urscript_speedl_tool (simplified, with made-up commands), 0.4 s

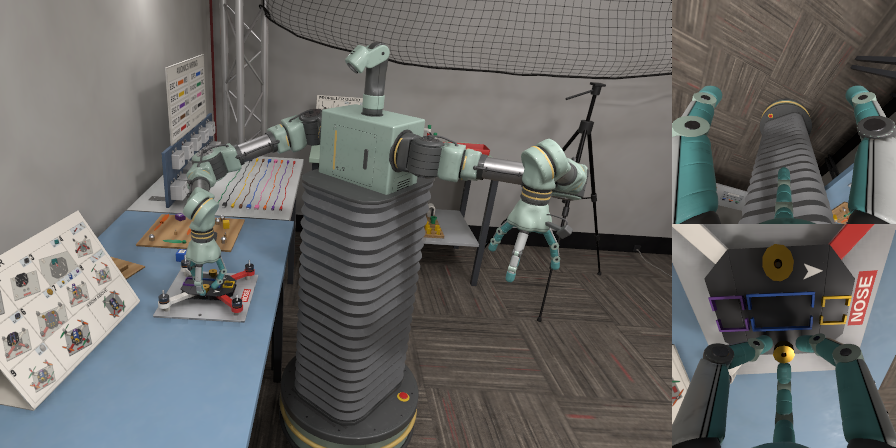R -322 750 1193, 0 100 0, 83 0 -56, 32, tips 0 -24 147, 21 12 146, -21 12 146. L 452 506 982, 0 100 0, -53 0 -85, 142, tips 0 82 147, 71 -41 147, -71 -41 147. Base. Camera 810, 3 41 91, 100 -6 0

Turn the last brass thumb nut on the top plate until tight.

right: speedl(in_tool([0.001, -0.002, -0.001, 0.01, 0.01, -2.25]), a=5)
right: rq_move(192)
right: set_thumb([0.000, -0.002, 0.000])
right: set_index([0.000, 0.000, 0.000])
right: set_middle([0.000, 0.000, 0.000])
left: speedl(in_tool([0.000, 0.000, 0.000, 0.00, 0.00, 0.00]), a=5)
left: rq_move(0)
left: set_thumb([0.000, 0.000, 0.000])
left: set_index([0.000, 0.000, 0.000])
left: set_middle([0.000, 0.000, 0.000])
set_base([0.000, 0.000, 0.000])
